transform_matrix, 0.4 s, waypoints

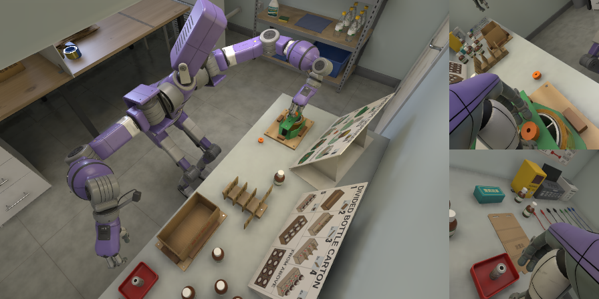R 419 -619 177, 0 0 -100, 57 -82 0, 40, tips 15 20 125, 23 74 125, 6 74 125, -10 40 66. L 549 278 106, 0 1 -100, 13 99 1, 30, tips 14 -24 124, 24 -69 126, 6 -70 125, -10 -41 59. Base. Camera 794 -569 935, -38 46 -81, 80 60 -3
right matrix: 0.819 0.574 -0.003 0.419 0.574 -0.819 -0.004 -0.619 -0.005 0.002 -1.000 0.177; gripper: 0.040; thumb: 0.015 0.020 0.125; index: 0.023 0.074 0.125; middle: 0.006 0.074 0.125; ring: -0.010 0.040 0.066
left matrix: -0.992 0.125 0.001 0.549 0.125 0.992 0.012 0.278 0.001 0.012 -1.000 0.106; gripper: 0.030; thumb: 0.014 -0.024 0.124; index: 0.024 -0.069 0.126; middle: 0.006 -0.070 0.125; ring: -0.010 -0.041 0.059
base: 0.000 0.000 0.000

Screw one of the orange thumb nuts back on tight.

right matrix: 0.819 0.574 -0.003 0.420 0.574 -0.819 -0.005 -0.619 -0.005 0.002 -1.000 0.176; gripper: 0.039; index: 0.023 0.073 0.125; middle: 0.006 0.073 0.125
left matrix: -0.725 -0.689 -0.003 0.549 -0.689 0.725 -0.001 0.278 0.003 0.001 -1.000 0.106; gripper: 0.032; thumb: 0.014 -0.023 0.124; index: 0.024 -0.070 0.126; ring: -0.010 -0.041 0.066
